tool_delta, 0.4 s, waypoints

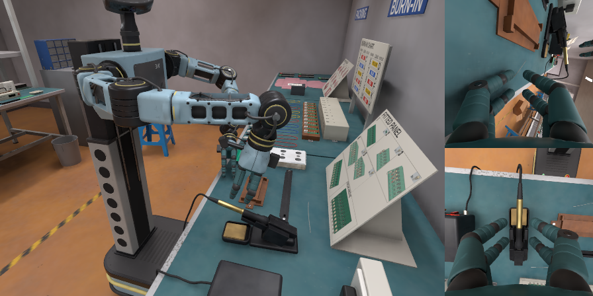R 46 370 512, -26 96 5, 20 0 98, 35, tips 19 -26 131, 19 25 131, -19 25 131, -19 -25 131. L 20 495 801, -3 49 -87, -2 -87 -49, 12, tips 19 14 131, 19 -14 131, -19 -15 132, -19 14 131. Base. Camera 523, 0 44 90, 100 1 0

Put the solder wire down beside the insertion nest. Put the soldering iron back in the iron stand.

R500500500500500500499t500500500i500500500m500500500r500500500 L500509461510500500553t500521500i500467497m500467497r500521500 B500500500
